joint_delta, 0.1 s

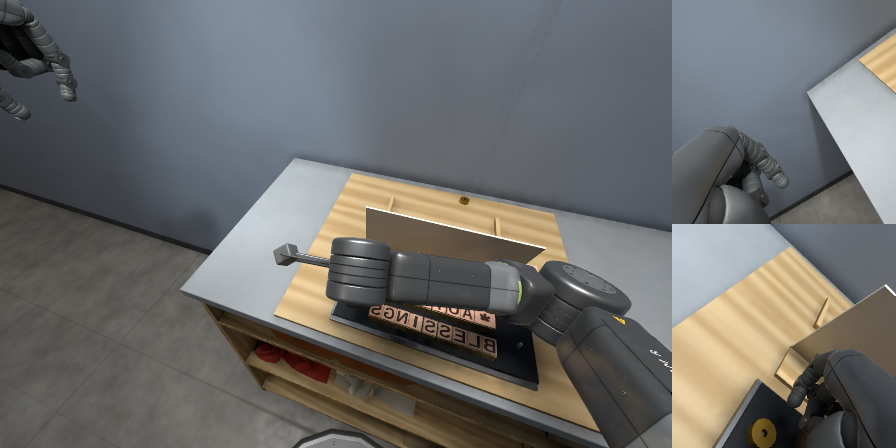R joints 68 13 -77 120 33 -115 95, 388 11 924, 0 0 -100, 99 -14 0, 23, tips 16 20 107, 17 73 107, 6 44 74, -10 40 66, -22 39 59. L joints 151 75 -104 98 102 -94 16, 388 401 1256, 0 0 -100, -98 18 0, 26, tips 15 -19 124, 15 -75 125, 6 -44 75, -10 -40 66, -22 -39 60. Torso joints 286. Base. Head 7 42. Camera 96 13 1379, 70 9 -71, 12 -99 0

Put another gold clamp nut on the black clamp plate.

R534519499527545495529499t500501500i500500500m500500500r500500500l500500500 L501499501499500499500500t500500500i500500500m500500500r500500500l501500499 T499 B500500500
